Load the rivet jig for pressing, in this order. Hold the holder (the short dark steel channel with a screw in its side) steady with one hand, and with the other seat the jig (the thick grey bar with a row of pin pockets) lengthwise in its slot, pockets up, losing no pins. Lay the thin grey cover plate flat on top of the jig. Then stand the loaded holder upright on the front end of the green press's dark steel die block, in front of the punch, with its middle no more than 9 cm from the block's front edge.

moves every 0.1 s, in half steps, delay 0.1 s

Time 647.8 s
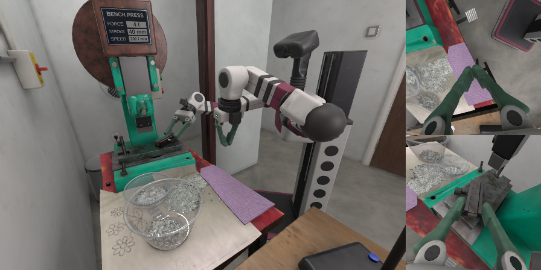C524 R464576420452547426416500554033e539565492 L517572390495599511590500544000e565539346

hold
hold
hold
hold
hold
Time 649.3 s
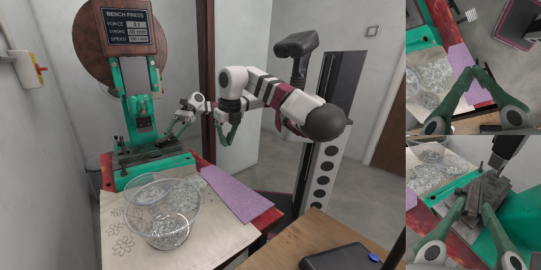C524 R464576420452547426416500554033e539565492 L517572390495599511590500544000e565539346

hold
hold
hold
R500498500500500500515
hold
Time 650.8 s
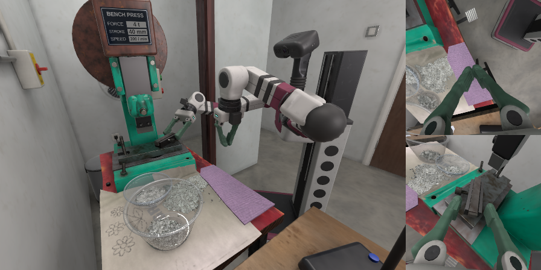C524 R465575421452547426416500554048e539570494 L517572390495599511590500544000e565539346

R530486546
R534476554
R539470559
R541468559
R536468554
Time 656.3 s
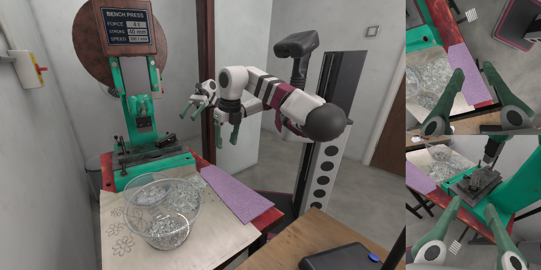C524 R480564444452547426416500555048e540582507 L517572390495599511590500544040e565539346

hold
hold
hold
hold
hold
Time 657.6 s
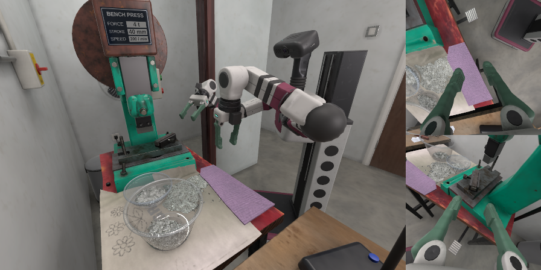C524 R480564444452547426416500555048e540582507 L517572390495599511590500544040e565539346

done
